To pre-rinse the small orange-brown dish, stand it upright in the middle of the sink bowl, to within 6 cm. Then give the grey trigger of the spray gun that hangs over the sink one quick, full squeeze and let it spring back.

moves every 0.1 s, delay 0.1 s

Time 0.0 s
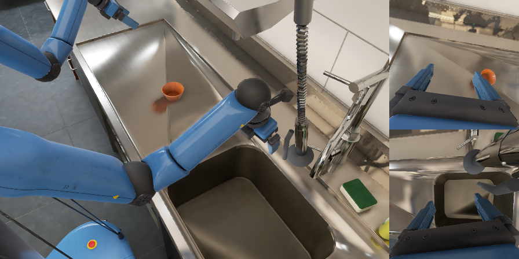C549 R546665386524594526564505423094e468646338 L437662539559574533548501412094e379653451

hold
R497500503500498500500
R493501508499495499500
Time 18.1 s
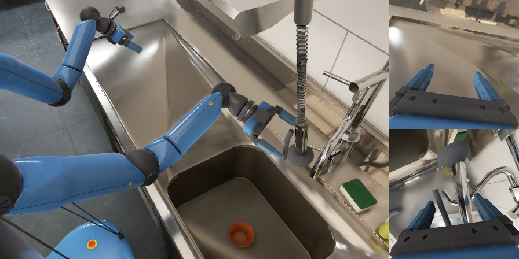C549 R569665381578522442562465570094e465664360 L437691539559574533548501412094e379682451

R512502493
R507500496
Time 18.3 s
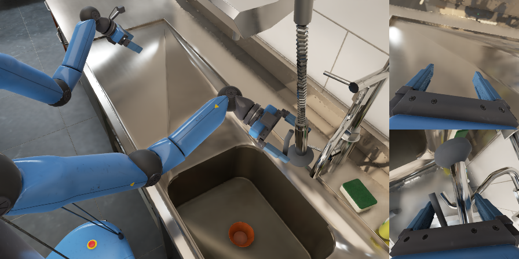C549 R573666378578522442562466571094e468663359 L437691539559574533548501412094e379682451

R503500499
hold
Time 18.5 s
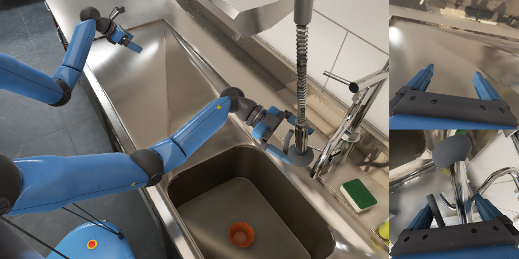C549 R574666378578522442562465571094e469662359 L437691539559574533548501412094e379682451

hold
hold
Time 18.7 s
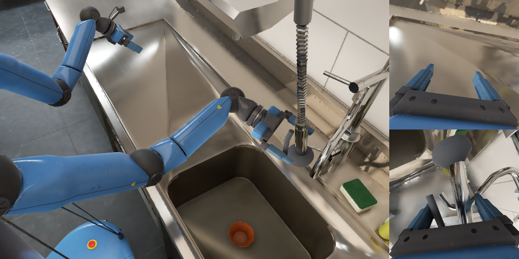C549 R574666378578522442562465571094e469662359 L437691539559574533548501412094e379682451

R500499500500500500460
R500499499500500500460
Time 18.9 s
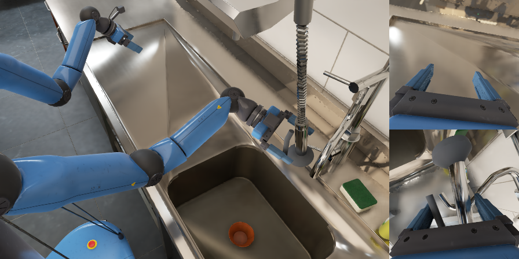C549 R574666378578522442562465571094e469662359 L437691539559574533548501412094e379682451

R500499500500500500460
R500499500500500500460
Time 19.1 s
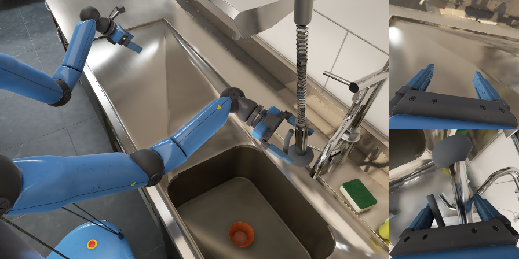C549 R574666378578522442562466571083e469662359 L437691539559574533548501412094e379682451

R500498500500500500460
R499499499
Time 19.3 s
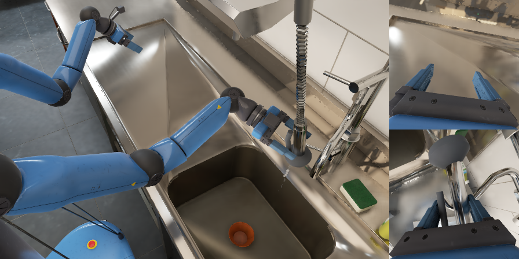C549 R574666378579522442562466571064e469662359 L437691539558574533548501412094e379682451

hold
hold
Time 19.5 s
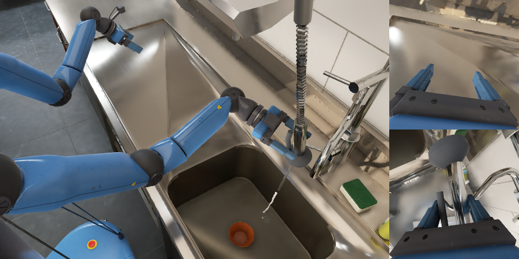C549 R575666378579522442562466571064e469662359 L437691539559574533548501412094e379682451

hold
R499499499
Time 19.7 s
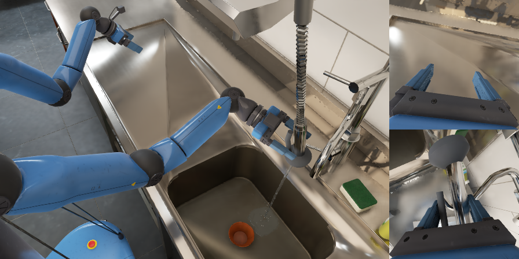C549 R574666378579522442562466571064e469662359 L437691539559574533548501412094e379682451

R499499499500500500530
hold
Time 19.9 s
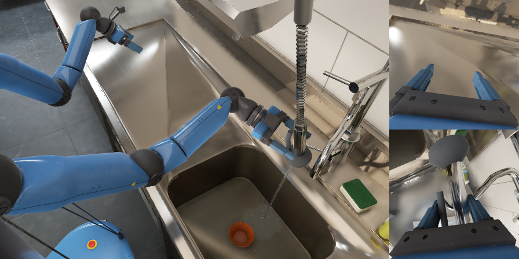C549 R574666378579522442562466571064e469662359 L437691539559574533548501412094e379682451

hold
hold
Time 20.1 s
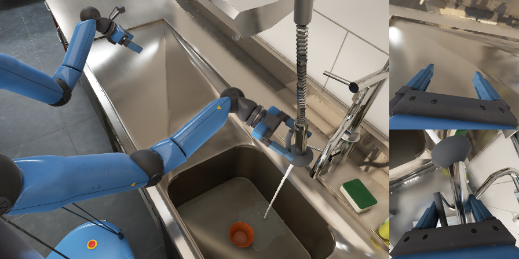C549 R574666378579522442561466571070e469662359 L437691539559574533548501412094e379682451

hold
hold
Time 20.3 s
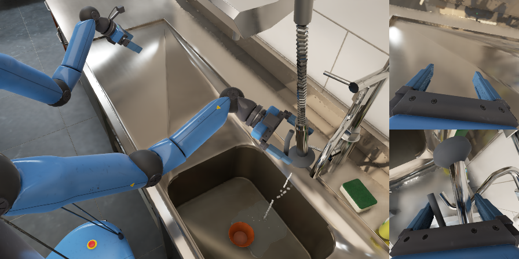C549 R574665378579522442562466571094e469662359 L436690539559574533548501412094e379682451

hold
hold
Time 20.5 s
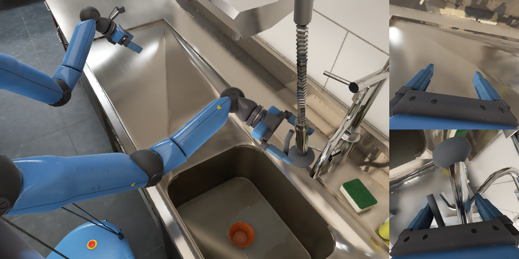C549 R574666378579522442562466571094e469662359 L437691539559574533548501412094e379682451

hold
hold
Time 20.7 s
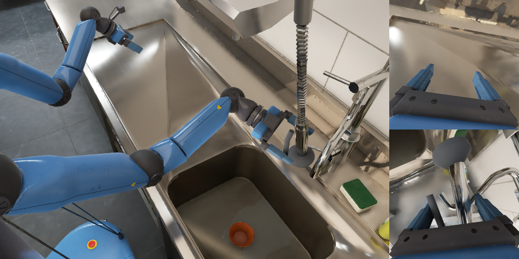C549 R574666378579522442562466571094e469662359 L437691539559574533548501412094e379682451

hold
R496499503
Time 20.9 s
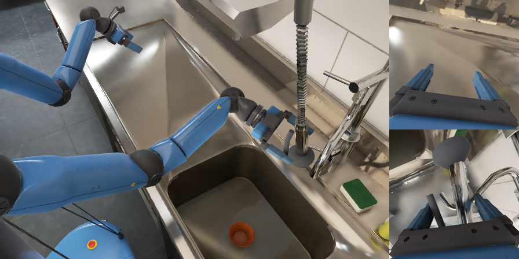C549 R574666378579522442562466571094e469662359 L437691539559574533548501412094e379682451

R491497506
R483495512
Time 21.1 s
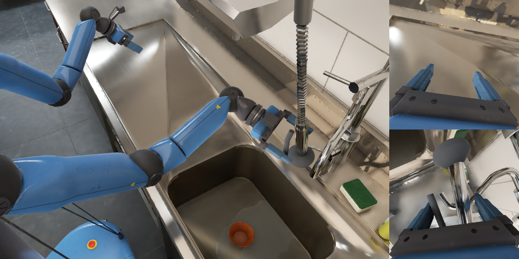C549 R574665378579522442562466571094e468662359 L437691539559574533548501412094e379682451

R476493517
R469491522
